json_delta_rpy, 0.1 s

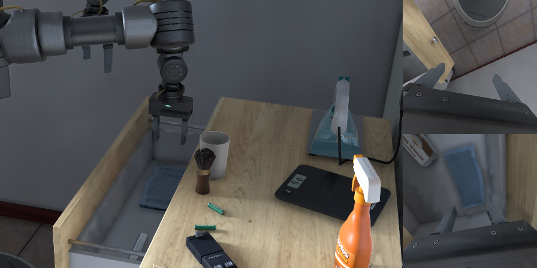R 525 -284 778, 1 0 -100, -65 76 0, 64. L 457 -9 918, 0 0 -100, 0 100 0, 110. Camera -420 -1598 1632, 56 69 -46, 80 -60 5

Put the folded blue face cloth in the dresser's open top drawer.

{"right": {"position": {"x": -9.2, "y": -8.0, "z": 20.3}}}
